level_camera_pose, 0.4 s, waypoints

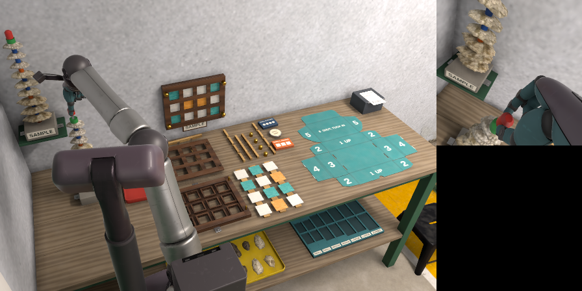R -485 748 1082, -16 99 -6, -37 0 93, 6, tips 17 32 124, 16 61 125, 7 45 63, -10 43 56, -22 42 51. Base. Camera 1152, 0 64 77, 100 -1 0
R379687521484599494463500593006t500500500i500500500m500500500r500500500l500500500 B500500500

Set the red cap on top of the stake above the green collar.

R379686521485599494463500593000t501526489i504474488m500499501r500499500
